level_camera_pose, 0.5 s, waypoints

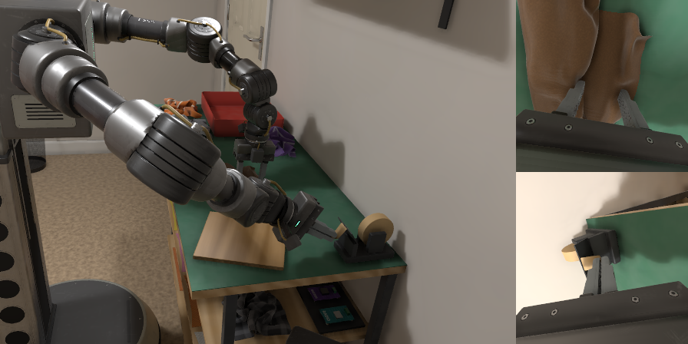R 206 545 819, 83 50 24, -48 87 -13, 2. L 25 593 1145, -6 100 -2, 97 7 24, 55. Base. Camera 608, 4 44 90, 100 -8 0
R551636455583550524452587487002 L506648536494600498597507524055 B500500500

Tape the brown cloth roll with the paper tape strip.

R552637455583550524452587487000 L506649536493600498597508524055
